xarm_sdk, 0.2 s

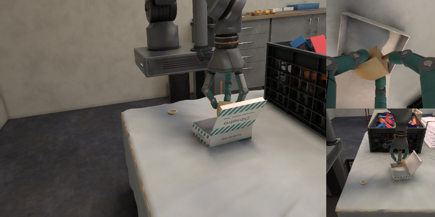R 32 581 96, 0 0 -100, -100 7 0, 37, tips 0 -29 146, 19 11 145, -25 14 147. Camera 346 1226 356, -20 -91 -35, -97 24 -7
arm.set_servo_cartesian([31.8, 581.4, 96.3, 179.7, -0.2, -94.0])
arm.set_gripper_position(222)
arm.move_thumb(0.0, -28.5, 146.3)
arm.move_index(19.4, 11.0, 144.9)
arm.move_middle(-25.0, 14.3, 146.6)

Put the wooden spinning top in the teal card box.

arm.set_servo_cartesian([31.2, 583.8, 92.3, 179.8, 0.3, -94.4])
arm.set_gripper_position(121)
arm.move_thumb(0.0, -20.5, 143.3)
arm.move_index(14.4, 8.0, 142.9)
arm.move_middle(-16.0, 6.3, 142.6)
